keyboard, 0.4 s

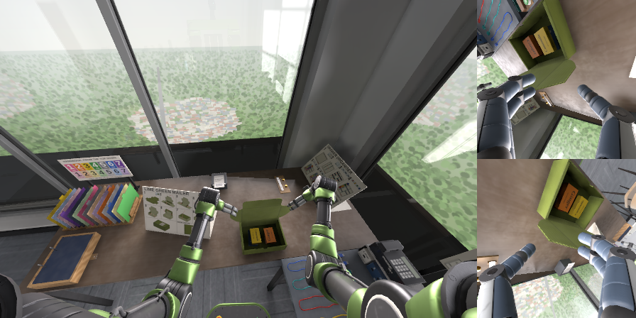R 311 801 472, -57 82 -5, -65 -49 -58, 66, tips 0 -42 145, 12 42 147, -12 41 146. L -51 801 431, 57 82 9, -77 48 42, 65, tips 0 42 145, 12 -40 146, -12 -41 147. Base. Camera 1030, 0 69 73, 100 0 0

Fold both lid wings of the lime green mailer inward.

R> a11 f2 s2 e1 L> d10 f2 w1 k1 q1
